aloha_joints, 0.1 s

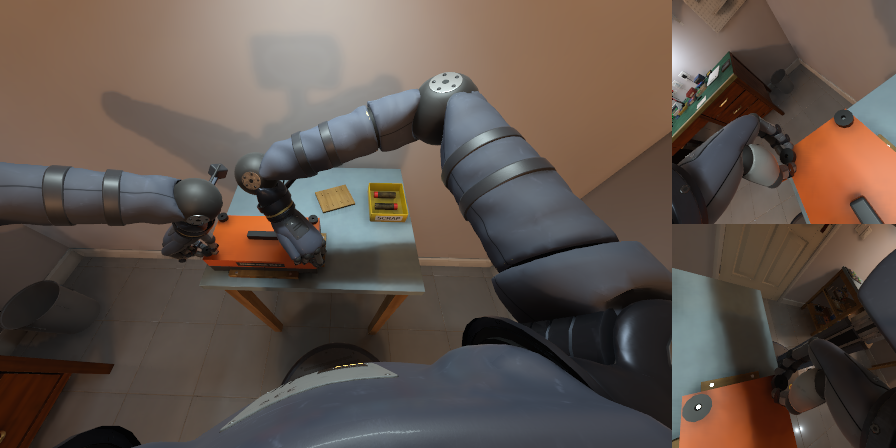R joints 96 7 -109 94 120 -93 -132, 375 -17 89, 6 4 -100, -83 -56 -7, 17, tips 14 28 124, 24 59 126, 6 61 126, -10 43 56, -22 42 51. L joints 109 36 -126 121 76 -91 155, 443 221 88, -3 -7 -100, -32 -95 8, 17, tips 15 -30 125, 25 -62 126, 5 -62 125, -10 -43 56, -22 -42 51. Torso joints 701. Base. Head -14 55. Camera 120 -17 562, 56 -14 -82, -24 -97 0
[1.894, 0.631, -2.193, 2.120, 1.327, -1.588, 2.714, 0.18, 0.015, -0.030, 0.125, 0.025, -0.062, 0.126, 0.005, -0.062, 0.125, -0.010, -0.043, 0.056, -0.022, -0.042, 0.051, 1.669, 0.125, -1.898, 1.648, 2.088, -1.623, -2.299, 0.18, 0.014, 0.028, 0.124, 0.024, 0.059, 0.126, 0.006, 0.061, 0.126, -0.010, 0.043, 0.056, -0.022, 0.042, 0.051, 0.701, 0.000, 0.000, 0.000, -0.243, 0.959]

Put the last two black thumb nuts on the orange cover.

[1.892, 0.633, -2.195, 2.121, 1.319, -1.585, 2.708, 0.02, 0.018, -0.043, 0.121, 0.023, -0.053, 0.123, 0.006, -0.057, 0.123, -0.010, -0.044, 0.056, -0.022, -0.042, 0.051, 1.669, 0.125, -1.900, 1.651, 2.083, -1.617, -2.287, 0.02, 0.016, 0.043, 0.120, 0.022, 0.051, 0.123, 0.006, 0.056, 0.123, -0.010, 0.043, 0.055, -0.022, 0.042, 0.051, 0.701, 0.000, 0.000, 0.000, -0.242, 0.959]
